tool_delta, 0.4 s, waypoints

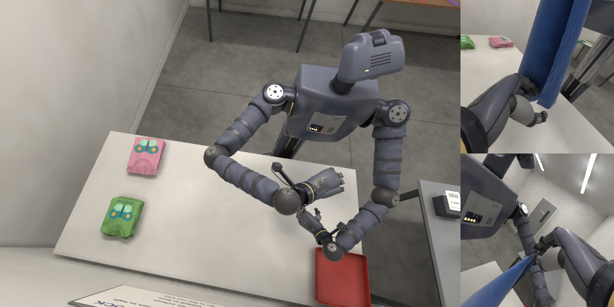R 327 671 217, 52 82 24, 74 -57 35, 0, tips 15 45 122, 21 56 125, 4 55 124, -12 51 122, -28 53 109. L 380 1002 185, 36 66 66, 88 0 -48, 44, tips 15 -18 124, 21 -77 125, 4 -77 125, -13 -75 121, -28 -78 109. Base. Camera 1298, 0 91 42, 100 -1 0

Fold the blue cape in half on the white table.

R500500500t502507497i499493497m500498499r500500500l500500500 L499498516499497501492t500496500i500503500m500503500r500504500l500505500 B500500500
